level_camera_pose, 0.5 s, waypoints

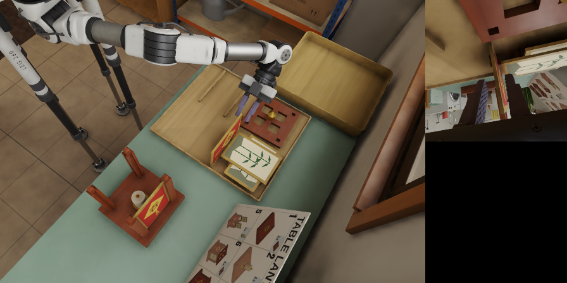R 131 791 496, -43 64 -64, 83 0 -56, 26. Base. Camera 875, 4 89 45, 100 -4 0
R533698374457564436583500444026 B500500500

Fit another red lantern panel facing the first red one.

R529703368457565437583500444026
